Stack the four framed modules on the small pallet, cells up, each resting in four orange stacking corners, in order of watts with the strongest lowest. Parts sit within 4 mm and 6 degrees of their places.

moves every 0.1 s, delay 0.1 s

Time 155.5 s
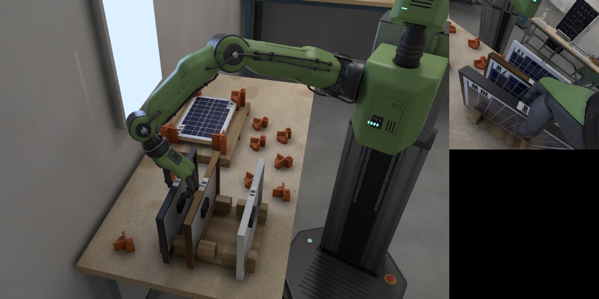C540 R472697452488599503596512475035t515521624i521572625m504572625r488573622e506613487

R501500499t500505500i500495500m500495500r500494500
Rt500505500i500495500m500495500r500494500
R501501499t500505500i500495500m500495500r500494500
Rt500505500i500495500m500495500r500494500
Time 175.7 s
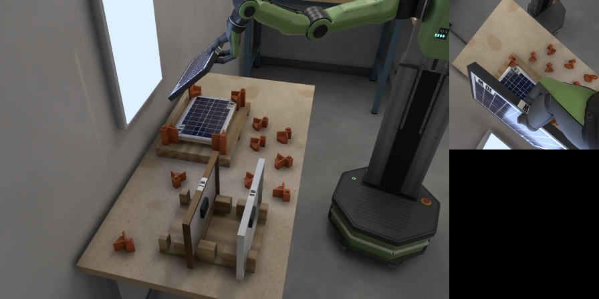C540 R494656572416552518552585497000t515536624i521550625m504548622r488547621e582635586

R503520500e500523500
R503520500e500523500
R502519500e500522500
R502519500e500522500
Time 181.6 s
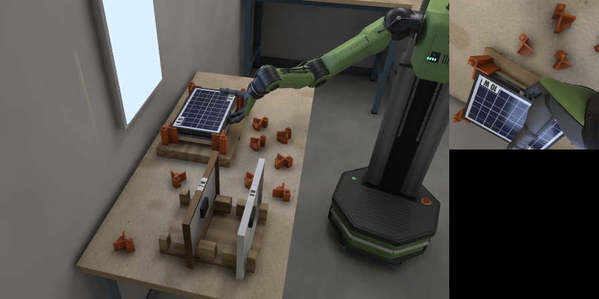C540 R506705568410526535525597493096t515487623i521608623m504607625r488608622e592689596

R517486493497502502500i500495502
R514483490493503506500i500500501
R513495487486506511500i500502500
R514511486480509514500i500503499
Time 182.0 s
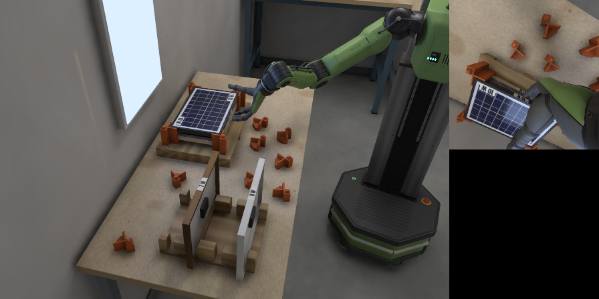C540 R513700565410524536520597487096t515488623i521603625m504607625r488607622e593691597

R516519487476510514500
R517520490474510513500
R518520494474509512500
R519520498473508510500
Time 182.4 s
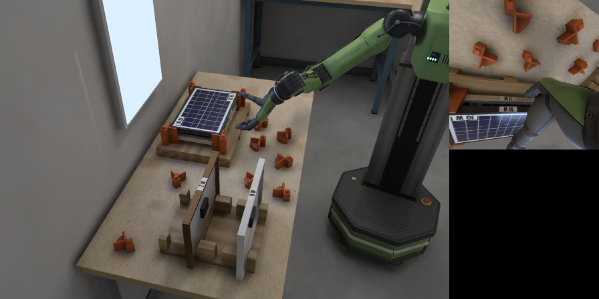C540 R521707560411519543493586449096t515488623i521603625m504607625r488607622e597699605

R520518500473507507500
R520516502474506505500
R519514505475505504500
R518512506475504502500
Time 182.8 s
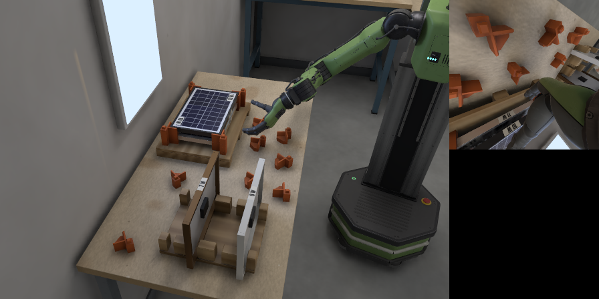C540 R529715560413526543479558421096t515488623i521603625m504607625r488607622e601702620

R518510506476504500500
R517508506478503499500
R515506506479502497500
R514504505480501496500
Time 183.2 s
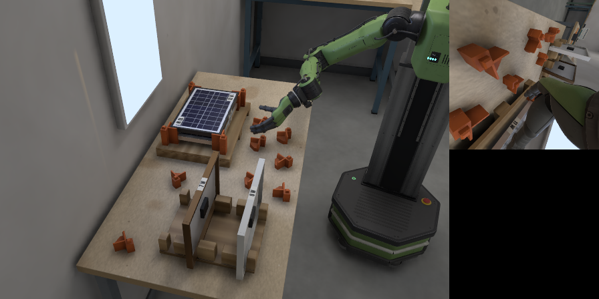C540 R537719563415540535475527407096t515488623i521603625m504607625r488607622e601696637

R512502502482500495500
R510501500485500494500
R506501500491500496500
R502502500
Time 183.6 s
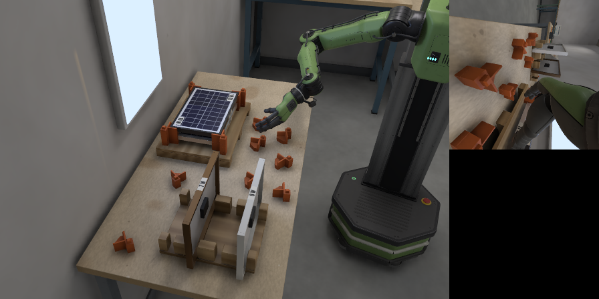C540 R542720563419553523476505403096t515488623i521603625m504607625r488607622e597681647

hold
hold
R503499500496500498500
R505498498491500495500
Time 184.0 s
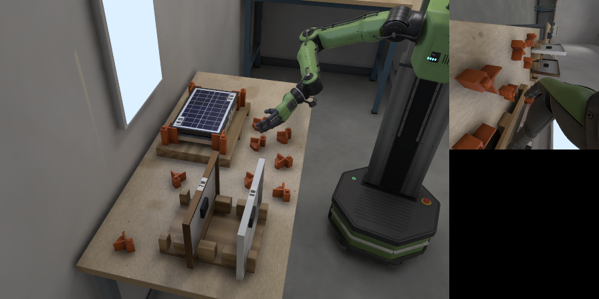C540 R542721563419555522476504403096t515488623i521603625m504607625r488607622e596679647

R505498496490499494500
R505499496491499493500
R504499495491500493500
R503499494492500493500
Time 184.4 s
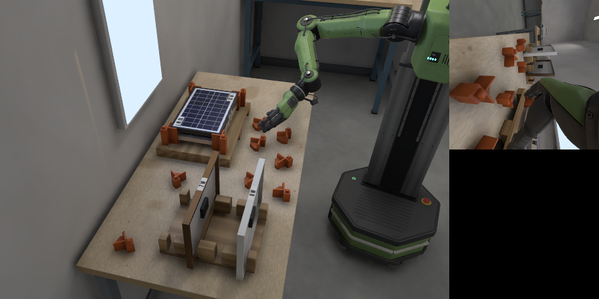C540 R544720561425565513476492403096t515488623i521603625m504607625r488607622e592667648

R502498493492500492500
R502498492492500492500
R502498490492500491500
R502498489492501490500
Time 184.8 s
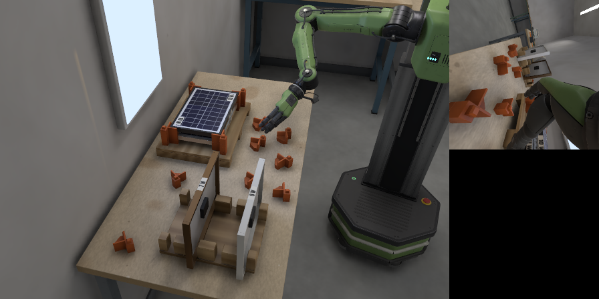C540 R546720557433574504475483405096t515488623i521603625m504607625r488607622e588656646

R502497487492501489500
R502496485491502487500
R502495483490502484500
R502494481490503482500
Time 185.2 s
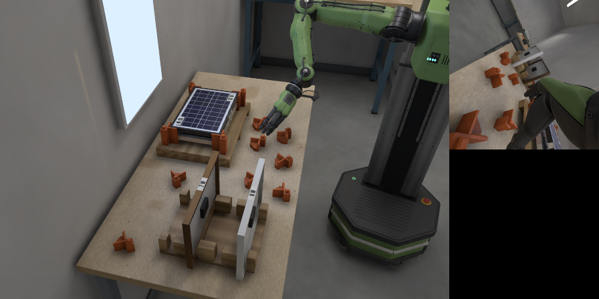C540 R547719551447585495469475408096t515488623i521603625m504607625r488607622e584642638

R502493478490505481500
R503492476490506479500
R504490476491507478500
R504489477492508478500
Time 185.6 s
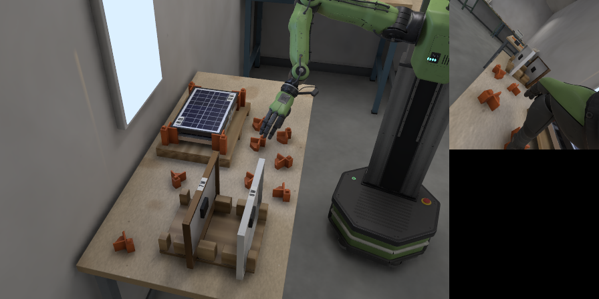C540 R549716541474595484454474415096t515488623i521603625m504607625r488607622e582629625

R504488477493509478500
R504489478494510478500
R504490481496510480500
R504492485497509483500
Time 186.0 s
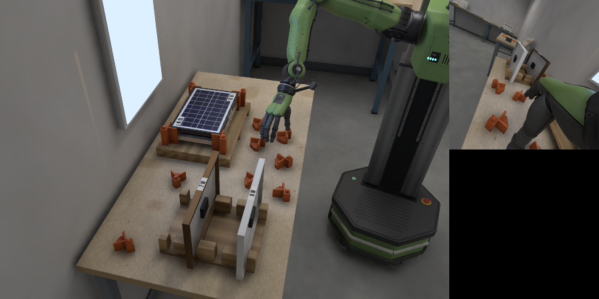C540 R551712532501597477438483423096t515488623i521603625m504607625r488607622e583619611

R503494489498507488500
R502497493499505492500
R501499497500503496500
R500500499
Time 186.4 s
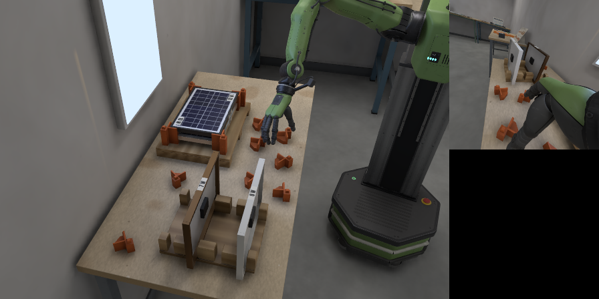C540 R554709526518595474427495432096t515488623i521603625m504607625r488607622e584615604

R500500500500500500500
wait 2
Rr500498500
Ri501503499r500479501
Ri502503499m501499500r501448487
Ri503502499m502499500r502438457
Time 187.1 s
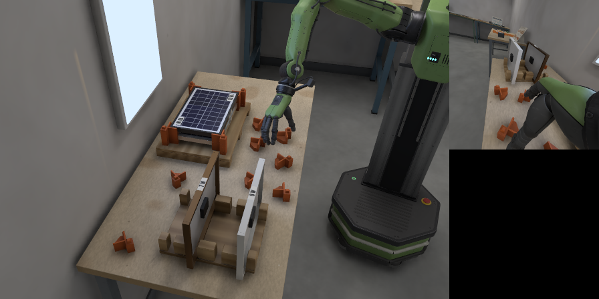C540 R554710526518595474427495432096t515488623i521603625m504607625r488600622e584615604

Rm502500500r502460447
Rm501500500r502487460
Ri500504499r501499487
Rr500500495
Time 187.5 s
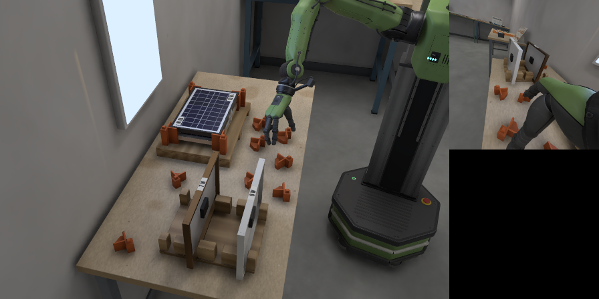C540 R554710526518595474427495432096t515488623i524601626m506606625r490540571e584615604

hold
R500505500e500506501
R500513500e500514501
R500520499e500519499
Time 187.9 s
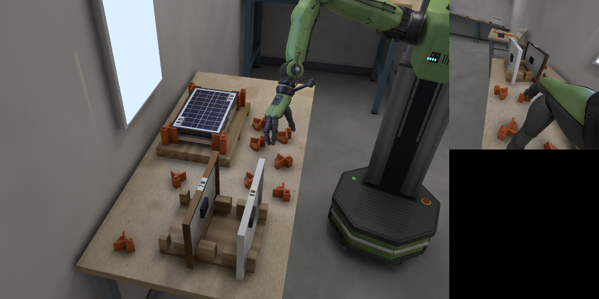C540 R554710526518595474427495432096t516488623i524605625m506606625r490540566e584616604

R500523499e500521498
R500522499e500522500
R500516500e500518502
R500507500e500509501
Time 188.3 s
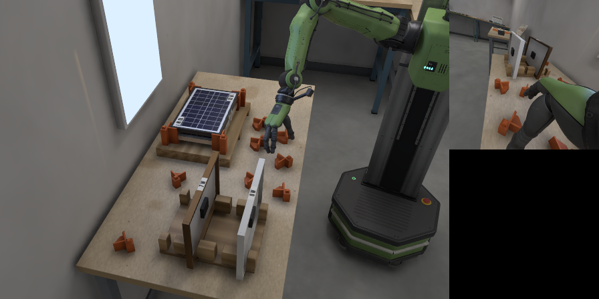C540 R554720526518595474427495432096t516488623i524605625m506606625r490540566e584625604

hold
hold
hold
hold
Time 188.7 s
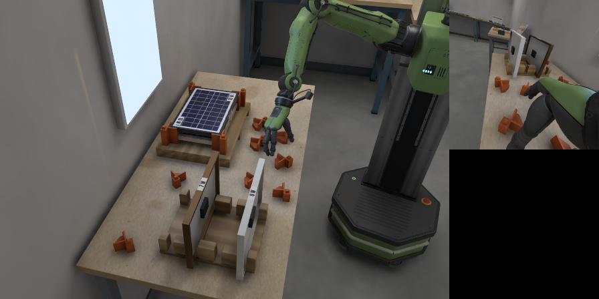C540 R554722526518595473427495432096t516488623i524605625m506606625r490540566e584627604

R500503501t500503501i500496501m500497500
R500505502501501500500t499511502i500488501m500488500
R499505501t499511501i500489500m500488500
R499505501501501501500t500512500i500493499m500488500
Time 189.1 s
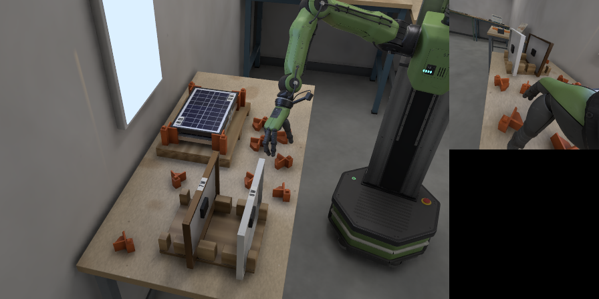C540 R553723527518595474427495432087t515495625i523595627m506599625r490540566e584628604

R500506501501501501500t500509499i500492499m500488500
R500506501502501500500t500511500i500489500m500488500
R500506500t500513500i500489500m500488500
R500506500502501501500t500513500i500488500m500488500
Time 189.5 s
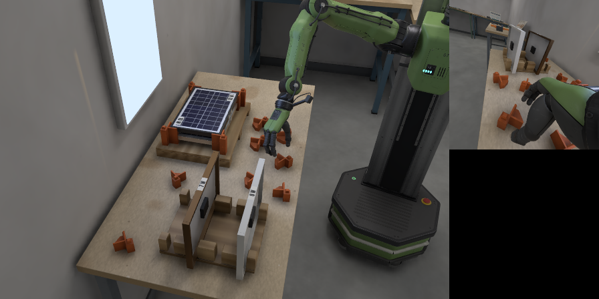C540 R553726527517596476426496433060t515508624i523583626m506584625r490540566e584628602

R500507500t500510500i500488500m500488500
R501508500502501500500t500509500i500488500m500488500
R501512500503502500500t500509500i500494500m500495500
R500516499504502501500t500499500i500499500
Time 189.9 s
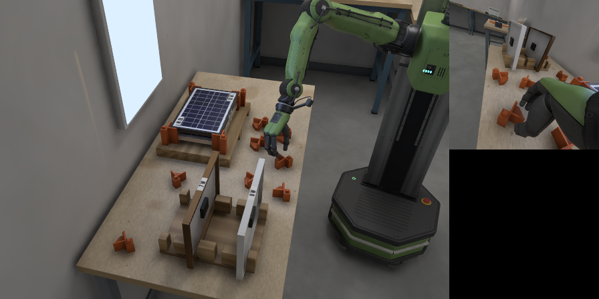C540 R553728527516596478425497434035t515520624i523570626m506570626r490540566e584629599

R500512499503501501500t501511498i500493499m500493498r500500499
R500505499t500502500i500498500m500498500r501500500
Rt501511497i500494498m500495498r500500499
R500500500500500500500t499499501i500502500m500502501r500500501
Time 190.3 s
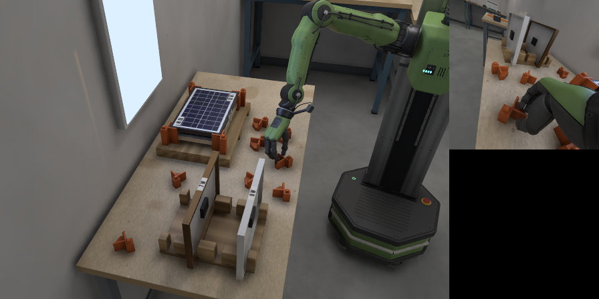C540 R553733527515597482423500436021t515528624i523565625m506565625r490540565e585630593

hold
hold
R500500501t500503500i500497500m500496500
R500501501t500506500i500496500m500495500
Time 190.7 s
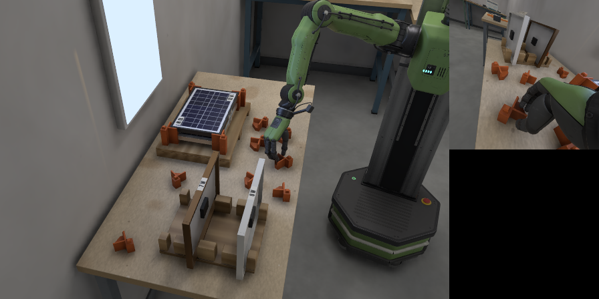C540 R553733527515597482423500436023t515528625i523566625m506566625r490540566e585630593

R500501500500501500500i500496500m500495500
R500501500t500505500i500496500m500495500
R500502500t500505500i500496500m500495500
Rt500505500i500496500m500495500
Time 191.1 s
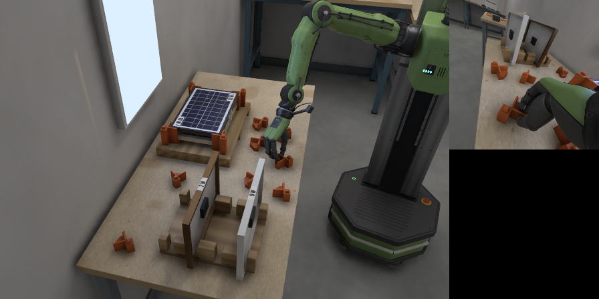C540 R553733527514597482423500436010t515534625i523561625m506559625r490540566e585630593

R501502500t500499500i500496500m500495500
R501503500501500500500t500499499i500496500m500496500
Ri500496500m500501500
R501503500i500495500m500502501
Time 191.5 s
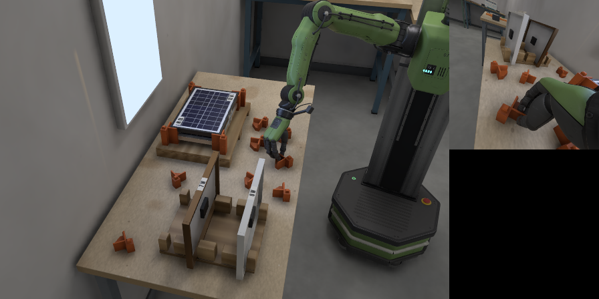C540 R553734527514597482423499436006t515534625i523556625m506553625r490540566e585630592

R501502501t500501500i500495500
R501499501499500499500t500508498i499498499m500499500r500500499
R501490501497498499500t501516495i498496497m500495498r500500497
R499480502494497500500t502521493i498493496m499492496
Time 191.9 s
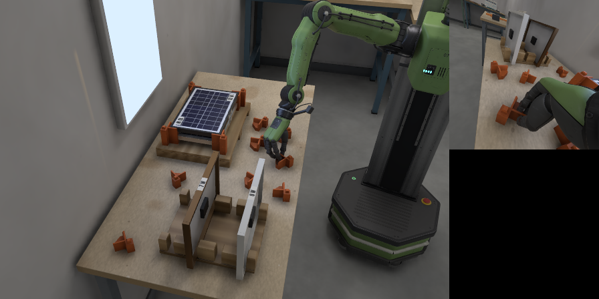C540 R553733527515597482423500436004t515534624i523553626m506554624r490540566e585630592

R493471505489500504500t502518494m499491496r500500497
R487466510485505509500i498490496r500500497
R482466516482510514500
R482469522481515516500m500491495r500500497
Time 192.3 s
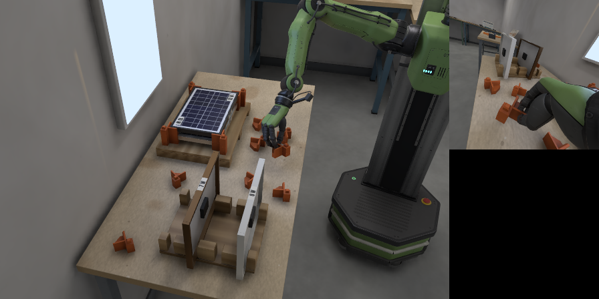C540 R548720530504593464422481441002t515536624i523554625m505553624r490540562e583630609

R487474523483517515500
R491480521486517513500r500501497
R492485517490516510500
R492490512493514507500
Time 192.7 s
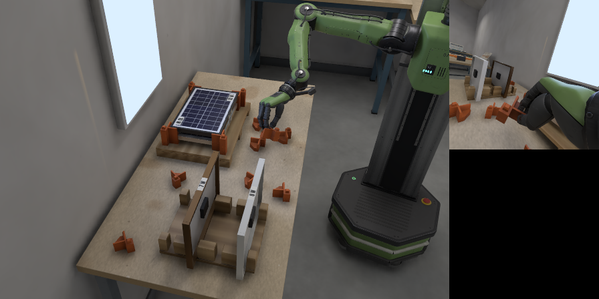C540 R541709539474581447417453469002t515536624i523553625m506553624r490541558e584651637

R492492508494513505500r500501498
R490493505495512503500
R484493501497513502500
R477493497498515501500
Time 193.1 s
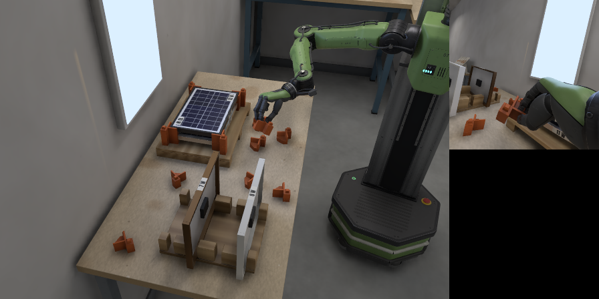C540 R536706542459575448417446489002t515536624i523553625m506553624r490542556e588675644

R469492491500516498500
R461490487502516495500
R458488486503514491500
R457485486504513488500
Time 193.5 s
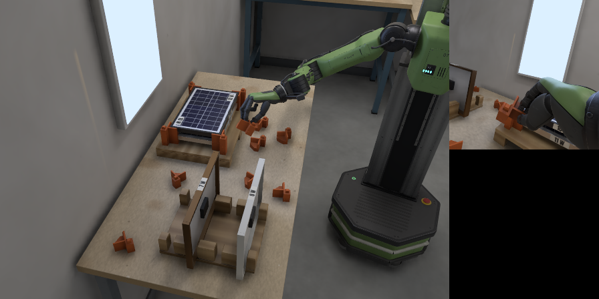C540 R522703538452578459413451508002t515536624i523553625m506553624r490542556e594703624

R457483489505511485500
R461481493505509482500
R468481499505507479500
R478483505504505480500
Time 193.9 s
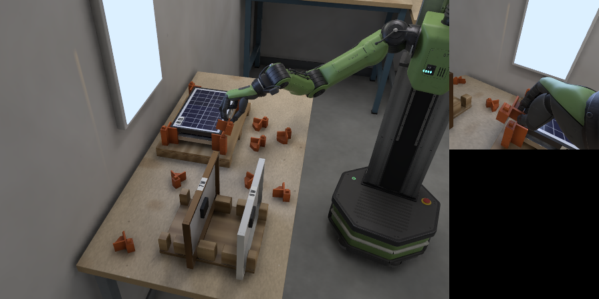C540 R506697532470591471405474519002t515536624i523553625m506553624r490542556e590698592

R487487509502504482500i499492497r500501500
R493493512501503486500
R497498510501502490500
R499501506
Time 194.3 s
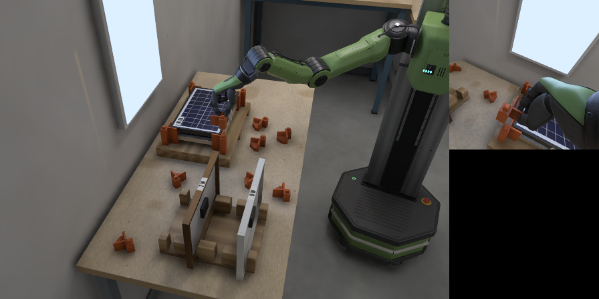C540 R502693535493597475403498522002t515536624i524554625m506553624r490543556e586678579

R500501503
hold
hold
hold
